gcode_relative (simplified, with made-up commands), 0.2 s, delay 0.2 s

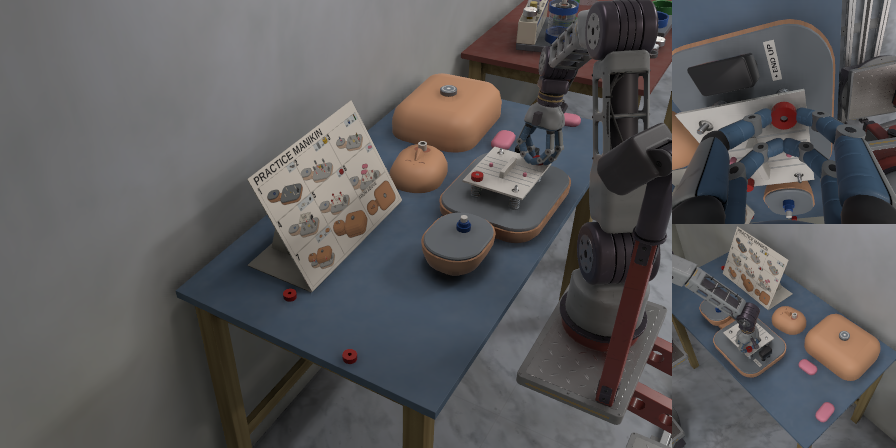R 610 -366 120, 3 18 -98, -98 19 0, 22, tips 19 -19 146, 18 20 146, -18 4 141, -18 -6 141. Base. Camera 129 1196 1108, 47 -65 -60, -83 -55 -5

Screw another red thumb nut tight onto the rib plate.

G91 G1 X2.5 Y-2.9 Z-0.1 A0.3 B-0.1 C-12.2 S7.5
